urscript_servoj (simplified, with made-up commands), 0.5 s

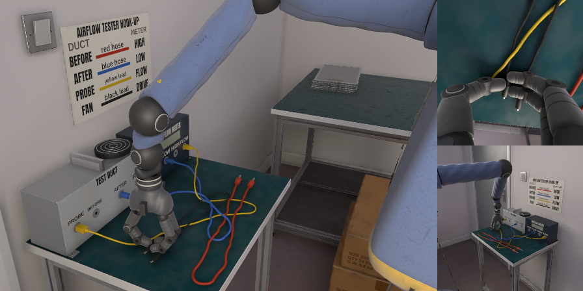R joints 97 -2 -128 91 -50 10 -22, 684 161 5, -5 3 -100, -91 -42 4, 2, tips 0 -19 159, 15 4 160, -15 7 161. Torso joints 753. Camera 16 696 685, 59 -69 -42, -76 -65 1
servoj([1.7010, -0.0344, -2.2375, 1.5872, -0.8654, 0.1671, -0.3815])
rq_move(252)
set_thumb([0.000, -0.019, 0.159])
set_index([0.015, 0.004, 0.160])
set_middle([-0.015, 0.007, 0.161])
set_torso([0.753])

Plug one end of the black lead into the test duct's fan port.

servoj([1.7351, 0.0203, -2.1721, 1.6243, -0.9356, 0.1685, -0.1771])
rq_move(255)
set_thumb([0.000, -0.003, 0.151])
set_index([0.015, -0.008, 0.153])
set_middle([-0.015, -0.007, 0.153])
